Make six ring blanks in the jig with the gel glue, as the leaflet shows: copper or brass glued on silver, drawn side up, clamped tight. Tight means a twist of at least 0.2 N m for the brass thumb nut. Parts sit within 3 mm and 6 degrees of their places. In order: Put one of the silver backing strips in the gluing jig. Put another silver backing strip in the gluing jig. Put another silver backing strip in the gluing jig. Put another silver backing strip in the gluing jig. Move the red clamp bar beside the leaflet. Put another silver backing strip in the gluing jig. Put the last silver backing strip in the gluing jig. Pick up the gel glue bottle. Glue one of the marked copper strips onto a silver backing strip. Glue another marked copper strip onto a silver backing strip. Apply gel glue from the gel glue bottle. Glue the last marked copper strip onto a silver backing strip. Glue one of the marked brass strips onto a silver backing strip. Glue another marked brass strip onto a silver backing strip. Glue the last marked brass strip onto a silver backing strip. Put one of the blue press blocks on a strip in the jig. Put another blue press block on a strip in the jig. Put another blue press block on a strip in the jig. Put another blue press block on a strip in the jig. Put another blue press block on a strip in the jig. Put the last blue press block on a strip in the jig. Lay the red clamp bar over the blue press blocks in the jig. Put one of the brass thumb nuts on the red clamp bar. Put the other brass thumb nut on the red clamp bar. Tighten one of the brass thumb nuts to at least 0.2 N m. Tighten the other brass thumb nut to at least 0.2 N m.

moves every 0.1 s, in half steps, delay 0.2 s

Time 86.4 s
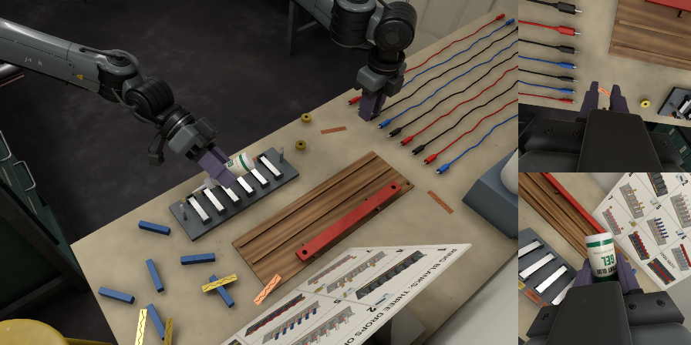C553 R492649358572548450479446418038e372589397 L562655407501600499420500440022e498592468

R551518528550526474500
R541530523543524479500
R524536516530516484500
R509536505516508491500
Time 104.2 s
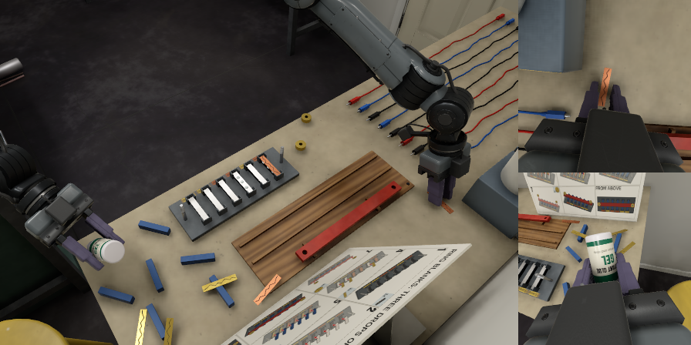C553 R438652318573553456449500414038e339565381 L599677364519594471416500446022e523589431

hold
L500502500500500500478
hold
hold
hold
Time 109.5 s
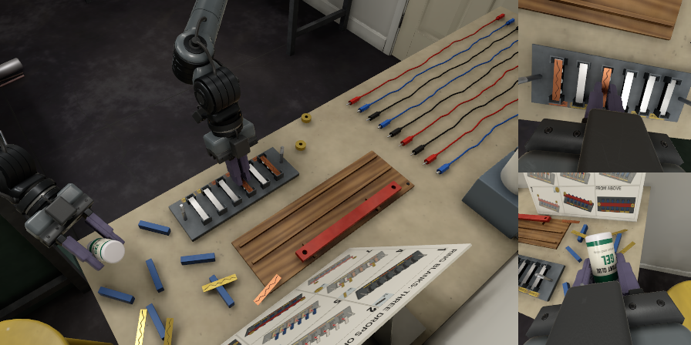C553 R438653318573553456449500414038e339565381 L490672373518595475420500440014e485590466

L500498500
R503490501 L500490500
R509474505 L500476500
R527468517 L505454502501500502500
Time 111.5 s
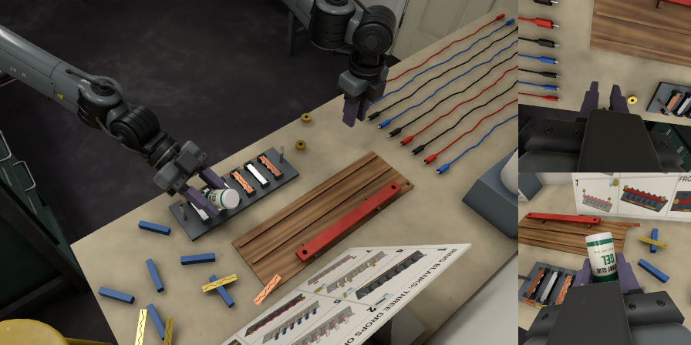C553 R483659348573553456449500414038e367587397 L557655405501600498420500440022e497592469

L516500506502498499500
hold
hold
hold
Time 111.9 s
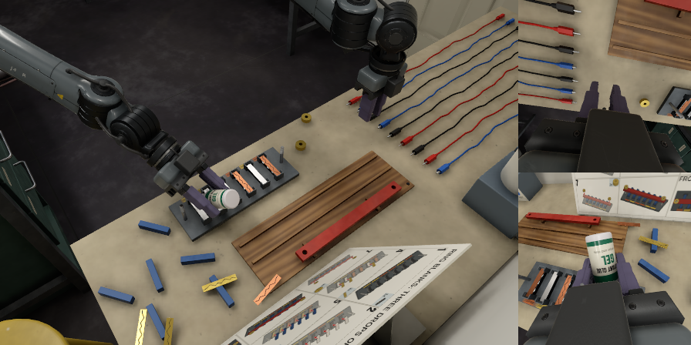C553 R483659348573553457449500414038e367587397 L562655407500600500420500440022e499592467

R500510500
R502520499
R502520499
R502514499
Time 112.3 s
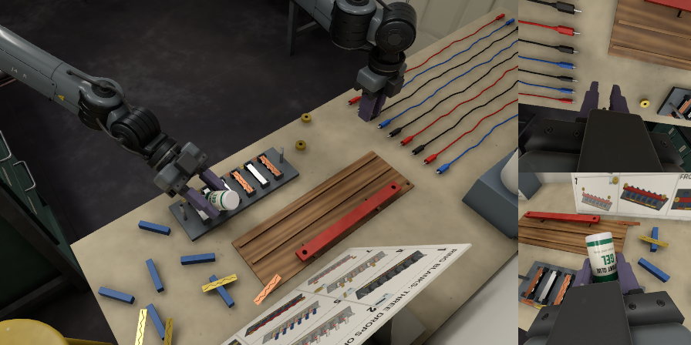C553 R483661348573553456449500414038e369587397 L562655407500600500420500440022e499592467

hold
hold
R504492494
R510486487
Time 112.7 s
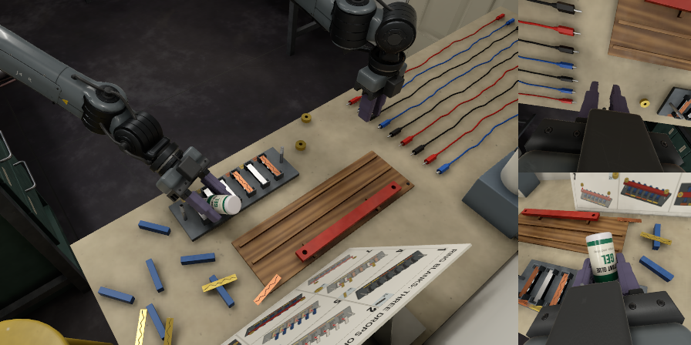C553 R483663348573553457449500414038e370588397 L562655407500600500420500440022e499592467

R512496482
R511510484
R508510492
R503502497
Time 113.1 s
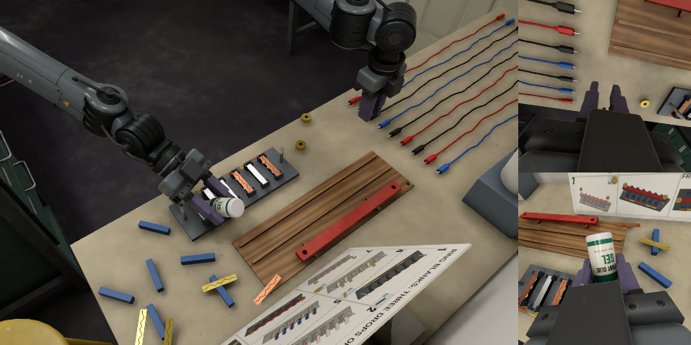C553 R485663345573553456448500414038e372588395 L562655407500600500420500440022e499592467

R504492494
R510486487
R512496484
R511510484
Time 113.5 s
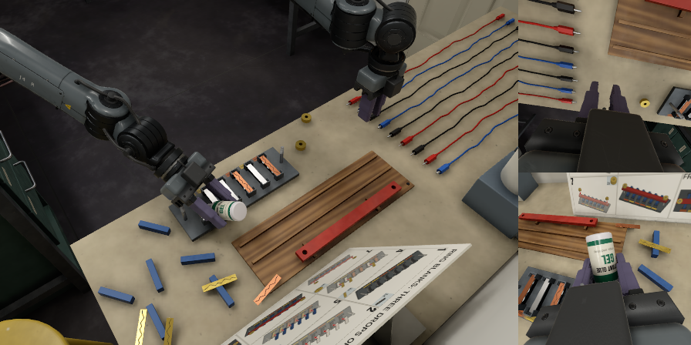C553 R487661343573553456449500414038e372589394 L562655407500600500420500440022e499592467

R507510490
R504502498
R505490507
R512480512
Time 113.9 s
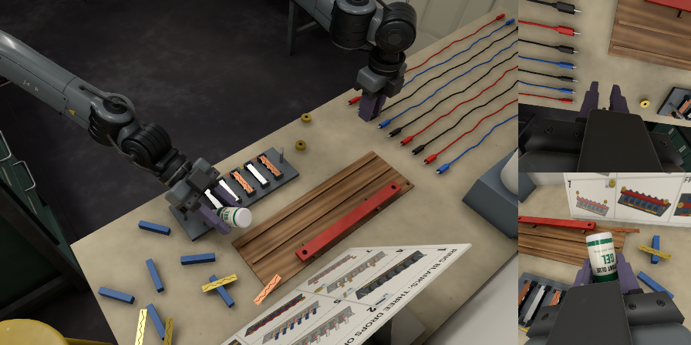C553 R489663341573553456448500414038e375590393 L562655407500600500420500440022e499592467

R526484519
R537496525
R531510521
R516520512
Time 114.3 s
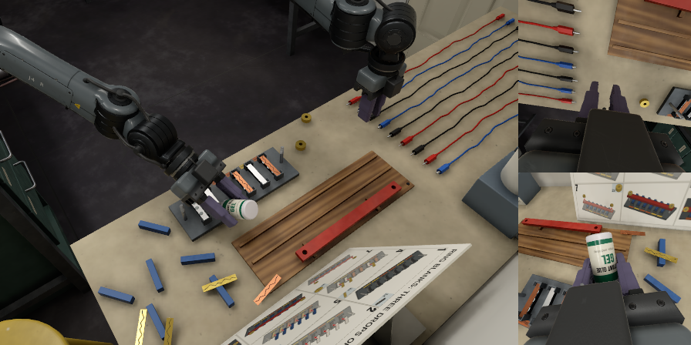C553 R494660345573553457449500414038e377590395 L562655407500600500420500440022e499592467

R504516505
R501504502
R494492507
R490486513
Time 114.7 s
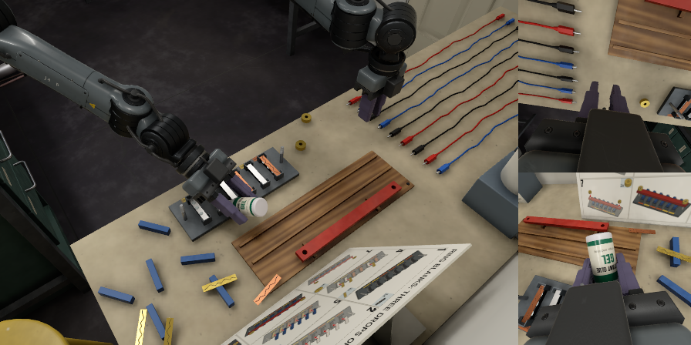C553 R496663347573553456449500414038e380591396 L562655407500600500420500440022e499592467

R488498516
R489510516e492498501
R493510510
R496502502
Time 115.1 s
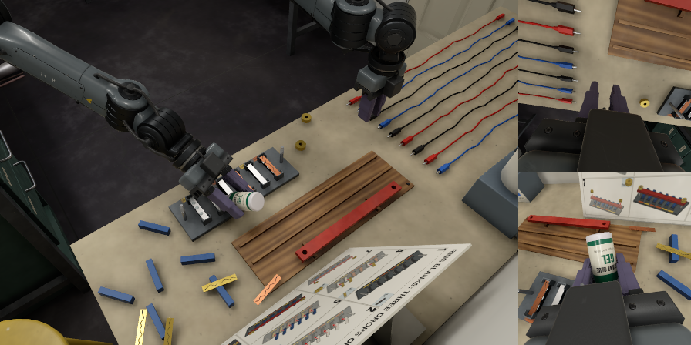C553 R494662350573553457449500414038e378590397 L562655407500600500420500440022e499592467

R496492506
R490488513
R488498518
R489510516
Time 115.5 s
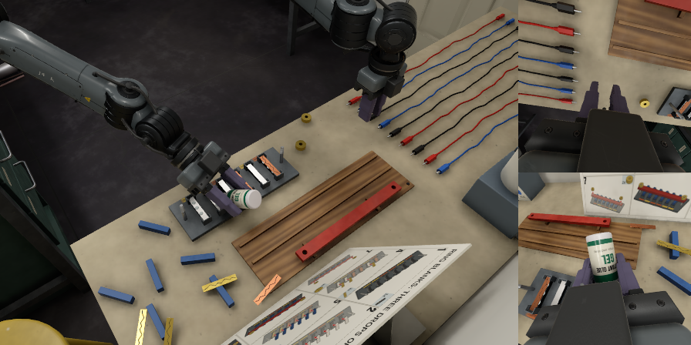C553 R492662352573553457449500414038e376590398 L562655407500600500420500440022e499592467

R493510510
R499502503
R506488504
R515478509
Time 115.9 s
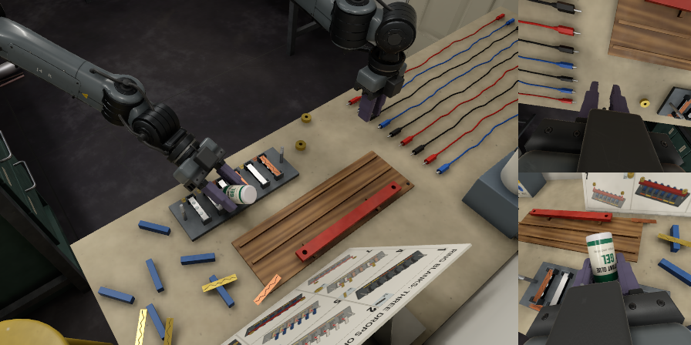C553 R491663354573553457449500414038e375590399 L562655407500600500420500440022e499592467

R527484521
R538496527
R531510521
R516520511
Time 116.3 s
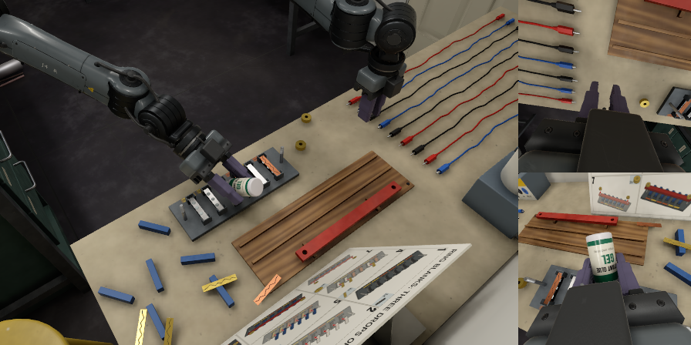C553 R496660358573553457449500414038e378590402 L562655407500600500420500440022e499592467

R504516505
R503504501
R506492493
R509486485
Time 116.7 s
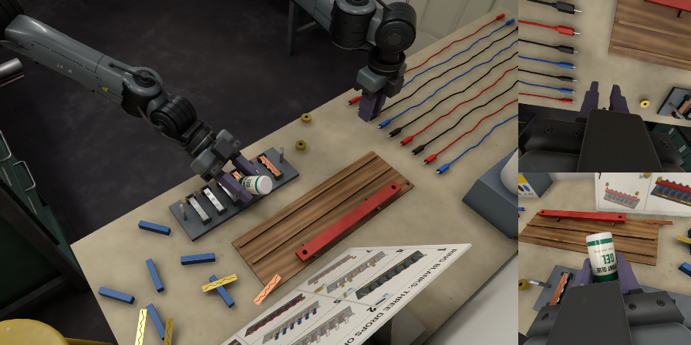C553 R498663359573553456449500414038e382591403 L562655407500600500420500440022e499592467

R510498483
R511510484
R508510492
R504502498
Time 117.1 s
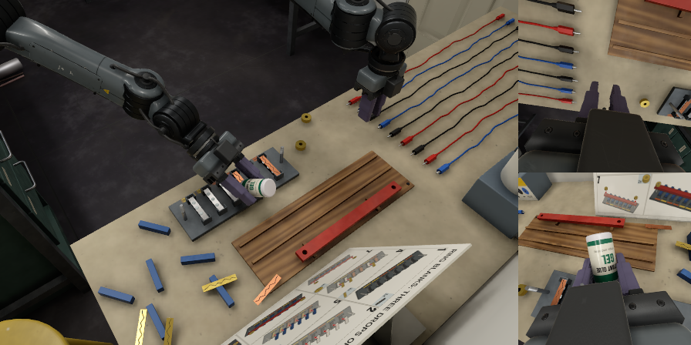C553 R501663356573553456448500414038e384592401 L562655407500600500420500440022e499592467

R504492494
R510486487
R512496484
R512510484
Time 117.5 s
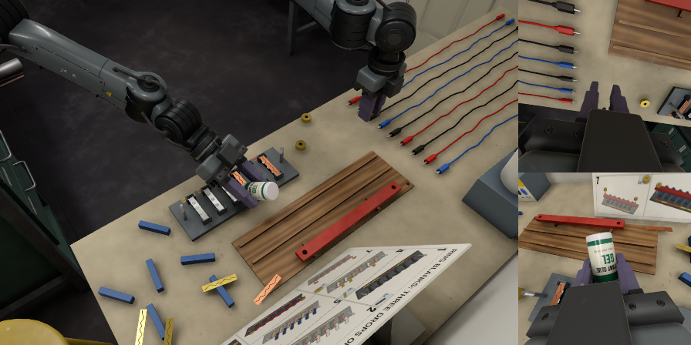C553 R502662355573553457449500414038e384592400 L562655407500600500420500440022e499592467

R507510490
R501502497
R504488505
R514478511
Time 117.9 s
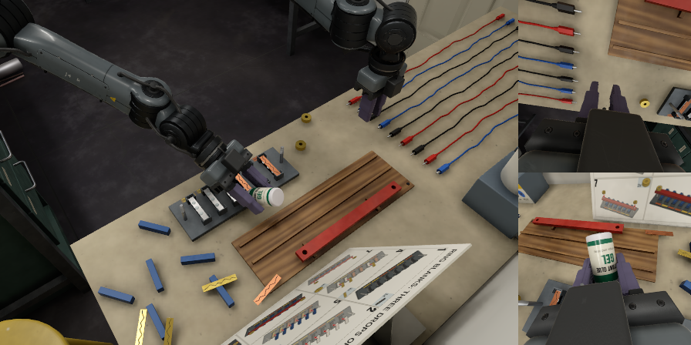C553 R504663352573553457449500414038e387593399 L562655407500600500420500440022e499592467

R533484525
R548496535
R558498542
R554500539
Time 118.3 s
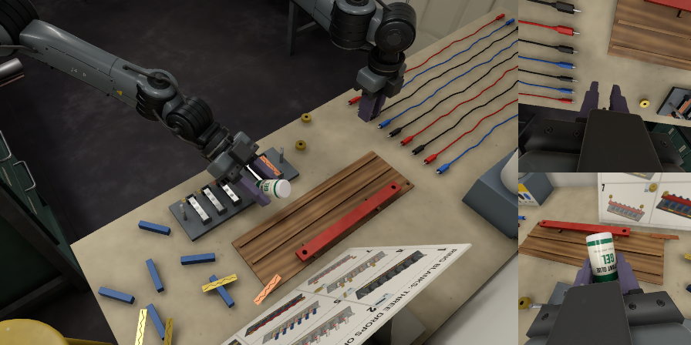C553 R510660358573553457449500414038e391593402 L562655407500600500420500440022e499592467

R536512528
R519522513
R506516504
R499504503
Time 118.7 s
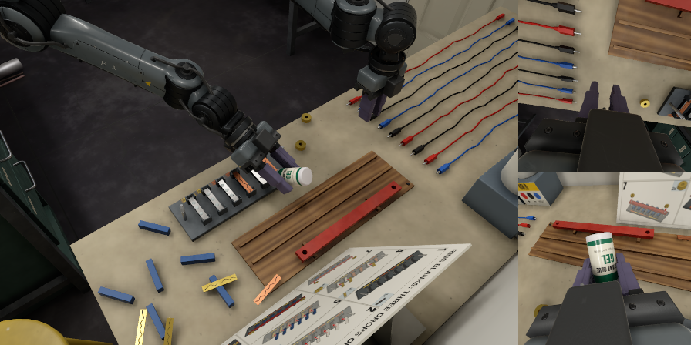C553 R519662364573553456448500414038e400593405 L562655407500600500420500440022e499592467

R494492507
R490486513
R488496516
R489512514
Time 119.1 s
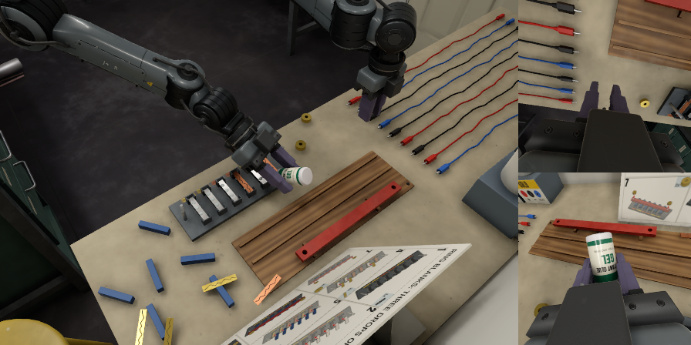C553 R518661365573553457449501414038e399593406 L562655407500600500420500440022e499592467

R492512508
R498502505
R494492507
R490486513
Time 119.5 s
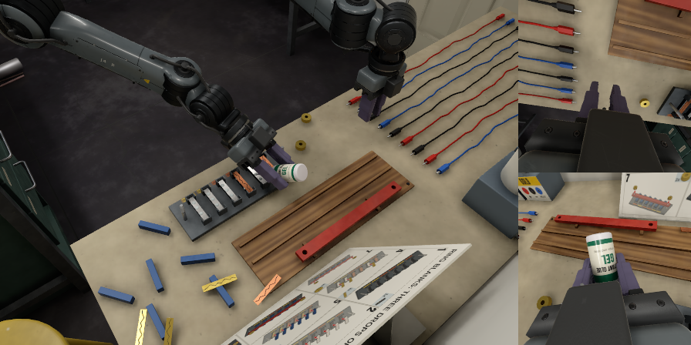C553 R516663367573553456448500414038e398593407 L562655407500600500420500440022e499592467

R488496516
R489510516
R495512509
R499504503
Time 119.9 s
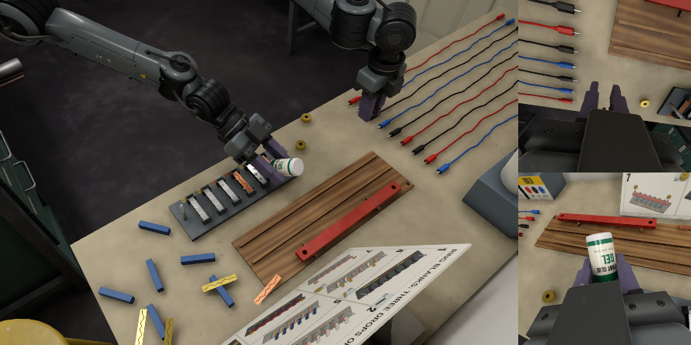C553 R514662370573553457449500414038e395593409 L562655407500600500420500440022e499592467

hold
hold
hold
R500490500
R500480500e489500496
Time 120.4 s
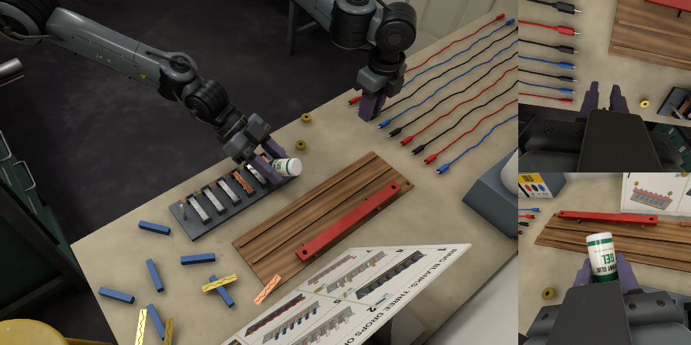C553 R513663371573553457449500414038e395593409 L562655407500600500420500440022e499592467

R500484500
hold
hold
hold
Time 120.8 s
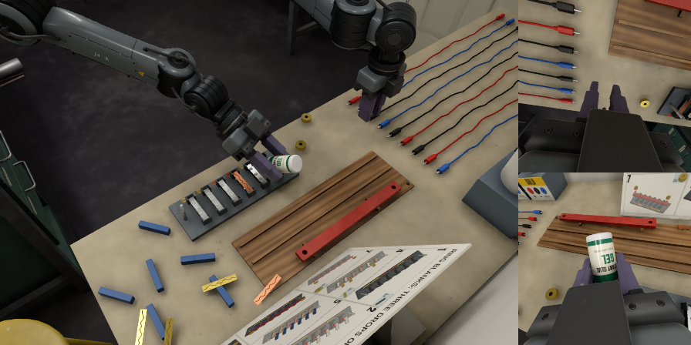C553 R513660371573553456448500414038e394593408 L562655407500600500420500440022e499592467

R500484500498498501500
R497468499495496502500
R485462491484492509500
R471464484472484515500
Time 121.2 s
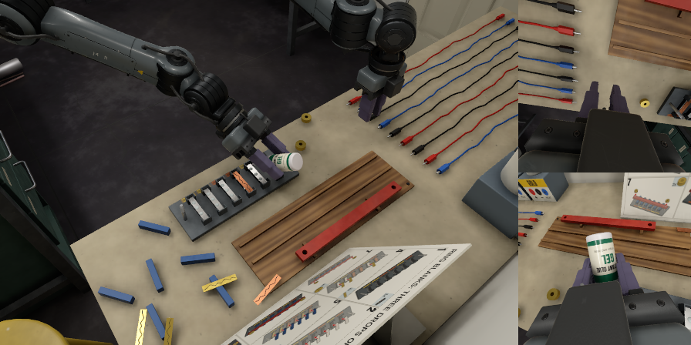C553 R513657371573553457450498414038e392592408 L562655407500600500420500440022e499592467

R454472474458476523500
R442482467449472529500
R436492463448472530500
R433498462448472530500
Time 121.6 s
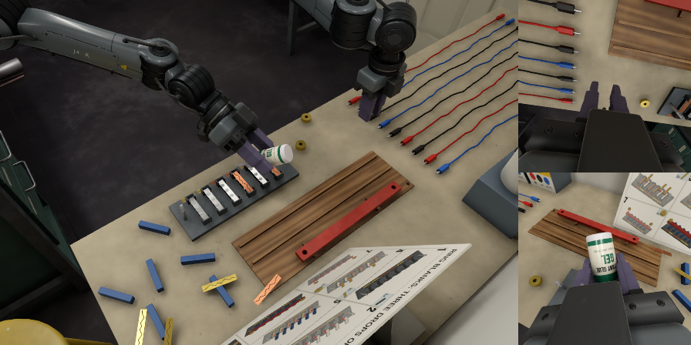C553 R504651366572551453468465412038e382591401 L562655407500600500420500440022e499592467

R434500464446470532500
R434500464447472534500
R434500464447472534500
R434500464447472534500
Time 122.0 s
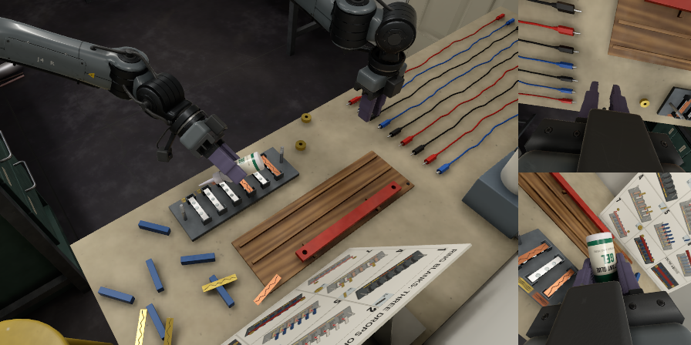C553 R489650357571549449499428431038e370588391 L562655407500600500420500440022e499592467

R433500462447474534500
R432500464448474536500
R434498464451474537500e462470458
R433498462449474538500e464470459
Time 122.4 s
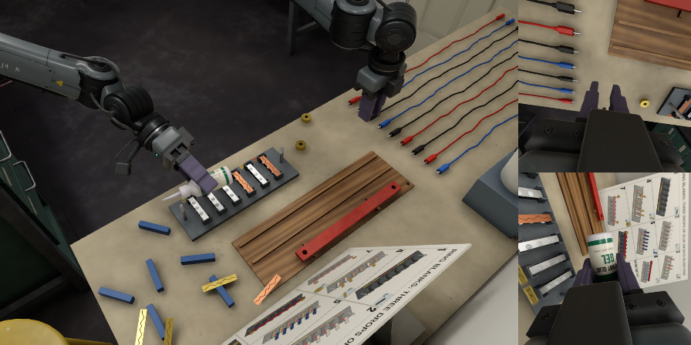C553 R474650349570546444533411468038e360582382 L562655407500600500420500440022e499592467

R433500462449476538500e468470466
R432500464449476538500
R432500464450476540500
R434500464451476541500
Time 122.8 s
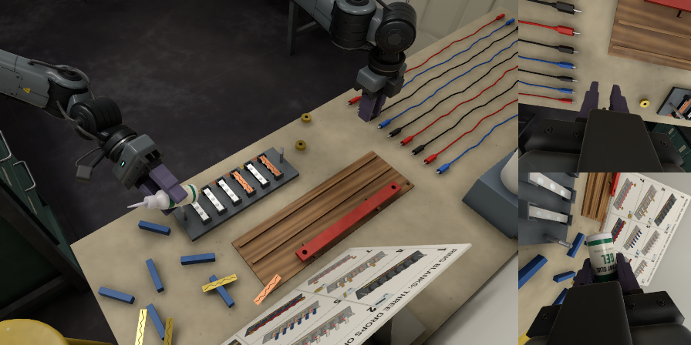C553 R459650341568543440560421511038e353575373 L562655407500600500420500440022e499592467

R434502464451478541500
R435506465451478541500
R441524469451478541500
R450540472452478541500
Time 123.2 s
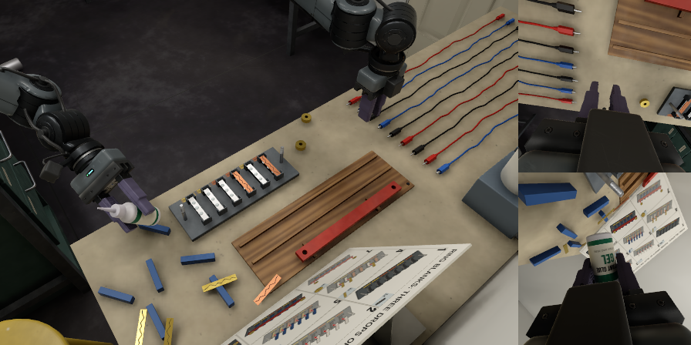C553 R444651332566540436575454549038e348569369 L562655407500600500420500440022e499592467

R470550482460482537500
R485552491467486530500
R495546498479492518500
R498538501492498508500
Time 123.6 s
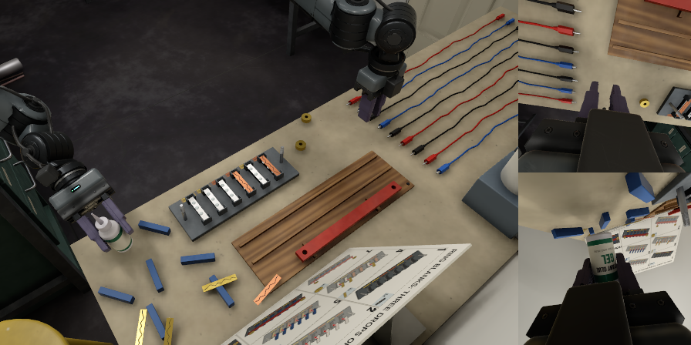C553 R437661328565537433573494568038e352573370 L562655407500600500420500440022e499592467

R498530501499500503500
R498522501
R500510500
hold
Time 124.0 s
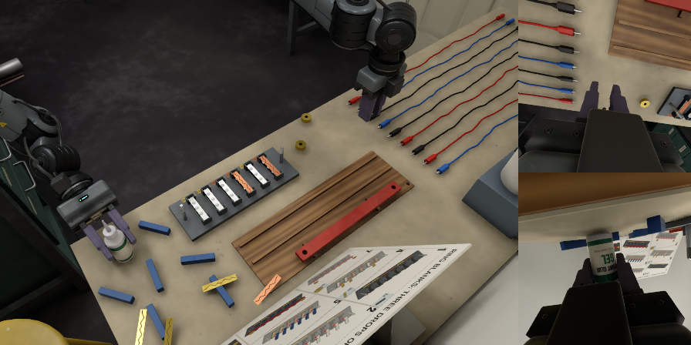C553 R436667328564536433572499569038e356577372 L562655407500600500420500440022e499592467

hold
R500500500500500500500
hold
hold
hold
R500500500500500500518
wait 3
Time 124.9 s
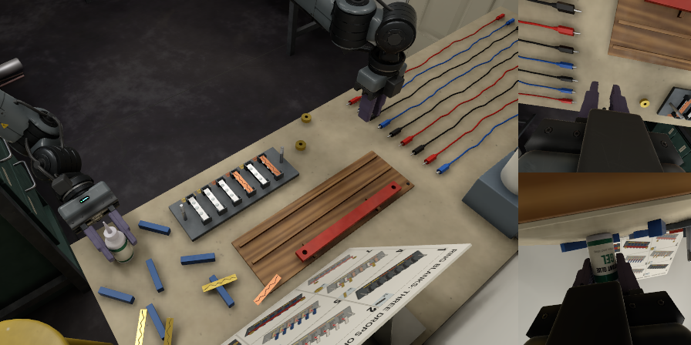C553 R436667328564536433572500569038e356577372 L562655407500600500420500440022e499592467

hold
hold
R495498504
R485494515
R472488530503500501500
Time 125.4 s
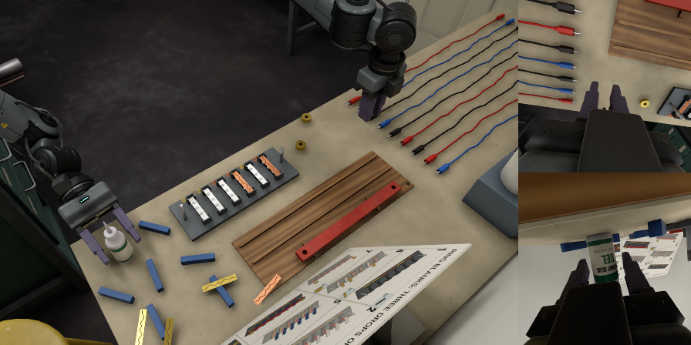C553 R436667328564536433572500569056e356577372 L562655407500600500420500440022e499592467

R461476546504502498500
R462468552510506489500
R475462548526516471500
R494460540540524456500
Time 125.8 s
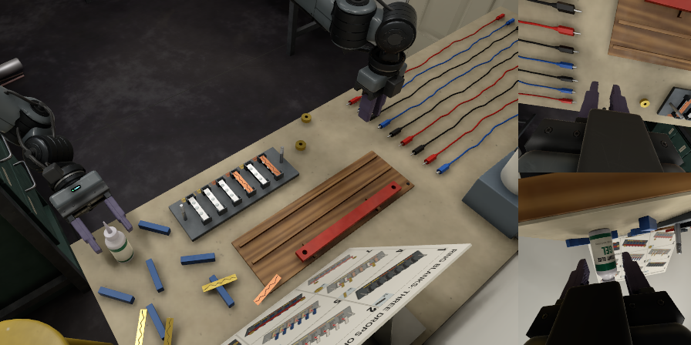C553 R430663336564537433573497568056e349572375 L562655407500600500420500440022e499592467

R510464533544526450500
R524466524544526450500
R536470517544526452500
R543476509546526451500
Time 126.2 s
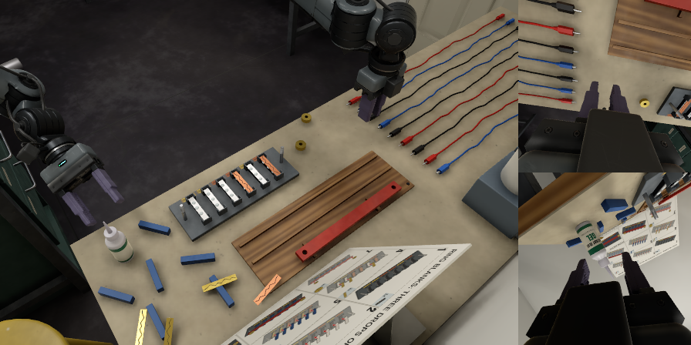C553 R429655344564537433576454547056e344569378 L562655407500600500420500440022e499592467

R552480503546526451500
R560482498544526452500e519518505
R566486491544526452500
R570490485546526451500
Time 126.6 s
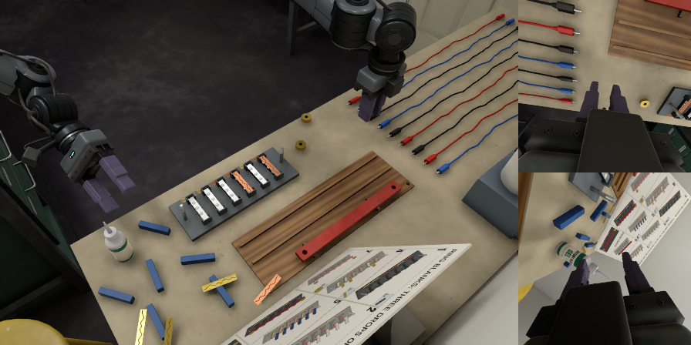C553 R439650346564537433557419510056e346571380 L562655407500600500420500440022e499592467

R572494479546526451500
R573496477549526457500
R571502477556522462500
R568506476561520469500
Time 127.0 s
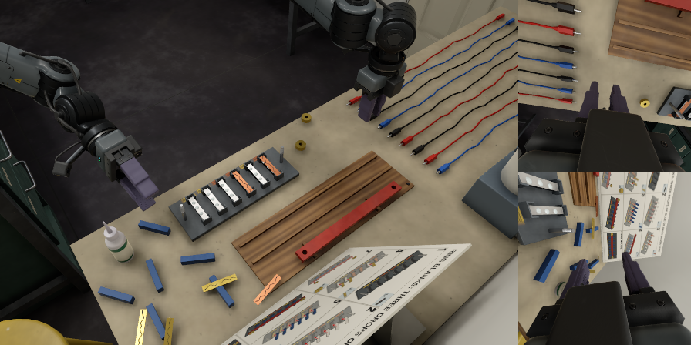C553 R455648342564538433522407469056e353577383 L562655407500600500420500440022e499592467

R567508473562522473500
R569508472560526473500
R566512471561528475500
R561514469562528477500
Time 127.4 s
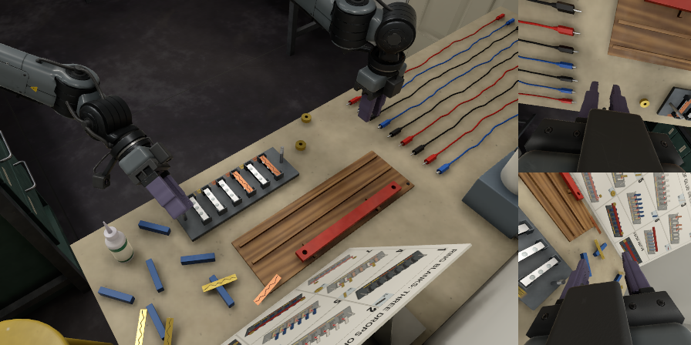C553 R471649337564551442493429429056e360581380 L562655407500600500420500440022e499592467

R555514467561532480500
R554514468560534482500
R550516469559536485500
R545516469560538487500
